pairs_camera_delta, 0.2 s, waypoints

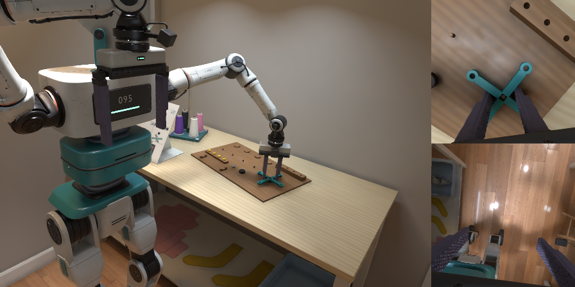R -168 -28 664, -6 92 39, -63 27 -73, 128. L 243 155 1407, -6 92 39, 99 10 -9, 43. Base. Camera 701, 6 -92 -39

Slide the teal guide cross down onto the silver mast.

L: position x=+0 y=-21 z=-7 rotation rx=+0.0 ry=-0.1 rz=+0.3 grip=-10 | base forward=+0 left=+0 turn_left=+0.0
